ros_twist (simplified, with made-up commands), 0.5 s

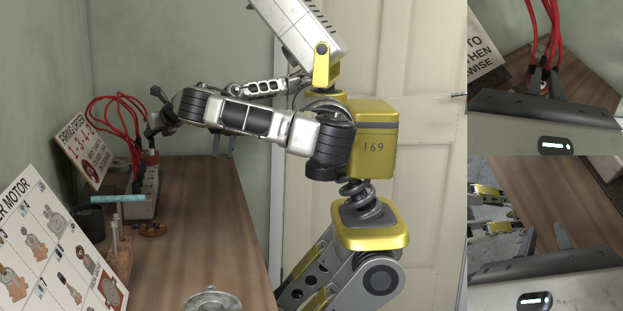R 319 -272 894, 10 56 -82, 98 -19 0, 36. L 539 -256 963, 61 -57 -55, -68 -73 0, 15. Base. Camera 178 1226 1351, 7 -95 -29, -100 -7 0

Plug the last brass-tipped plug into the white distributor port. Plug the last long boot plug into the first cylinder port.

right_twist: {linear: {x: 0.000, y: 0.000, z: 0.000}, angular: {x: 0.00, y: 0.00, z: 0.00}}
right_gripper: {position: 0.036}
left_twist: {linear: {x: -0.004, y: -0.004, z: -0.026}, angular: {x: 0.01, y: -0.01, z: -0.02}}
left_gripper: {position: 0.000}
cmd_vel: {linear: {x: 0.000, y: 0.000}, angular: {z: 0.000}}
